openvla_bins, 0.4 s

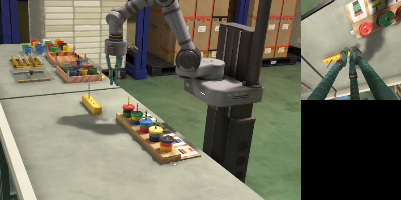R -164 -82 1780, -5 94 34, 72 27 -64, 17. Base. Camera 706, 6 -94 -34

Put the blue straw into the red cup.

74 110 173 128 128 128 34 128 128 128
